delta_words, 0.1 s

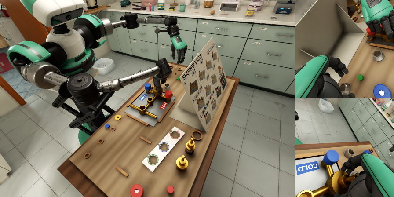R 14 527 628, 0 100 -1, -11 1 99, 51, tips 15 12 125, 24 78 126, 6 78 126, -10 40 66, -22 39 59. L 144 460 817, 0 100 0, -42 0 91, 47, tips 15 -15 124, 23 -77 125, 6 -78 125, -10 -40 66, -21 -39 59. Base. Camera 604, -6 69 72, 100 8 0

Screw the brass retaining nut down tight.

R left 1 near 2 cw 22 close 14t501507499i499498499m500498499r500500499l500500500 L right 0t500500500i500500500m500500500r500500500l500500500 B500500500
